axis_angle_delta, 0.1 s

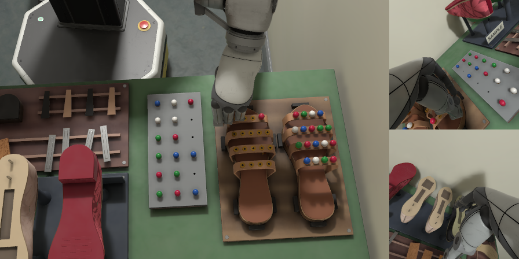R 630 56 301, 0 0 -100, 100 0 0, 104, tips 9 -10 133, 25 112 135, 7 113 135, -11 113 131. L 517 496 64, 7 -1 -100, -99 12 -7, 0, tips 18 -40 123, 19 -61 124, 7 -47 73, -11 -45 65. Base. Camera 862 483 839, -37 -5 -93, -9 100 -2

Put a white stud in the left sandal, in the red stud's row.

right position: 0.0 0.0 0.0
left position: 0.3 3.2 0.9; rotation: 0.40 -0.48 0.78 0.1; thumb: 0.0 -0.5 -0.2; index: 0.0 0.4 -0.2; middle: 0.0 0.0 0.1; ring: 0.0 0.0 0.0
base: 0.0 0.0 0.0
